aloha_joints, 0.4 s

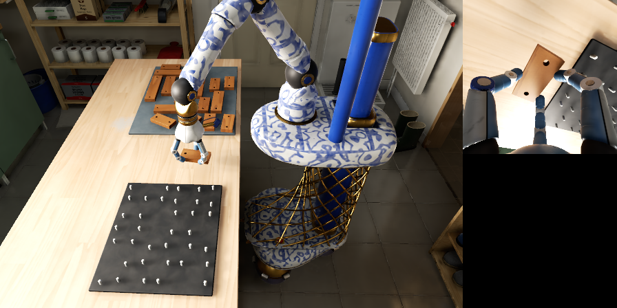R joints -16 29 21 108 -14 46 -36, 429 238 70, 0 -1 -100, 17 99 -1, 57, tips 0 -40 147, 30 18 146, -29 18 146. Torso joints 565. Base. Camera 273 1036 822, 3 -73 -68, -100 -2 -1
[-0.288, 0.504, 0.360, 1.887, -0.246, 0.799, -0.621, 0.40, 0.000, -0.040, 0.147, 0.030, 0.018, 0.146, -0.029, 0.018, 0.146, 0.565, 0.000, 0.000, 0.000]

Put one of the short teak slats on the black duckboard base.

[-0.468, 0.672, 0.373, 1.593, -0.292, 0.934, -0.542, 0.30, 0.000, -0.032, 0.145, 0.029, 0.013, 0.145, -0.030, 0.013, 0.145, 0.565, 0.000, 0.000, 0.000]
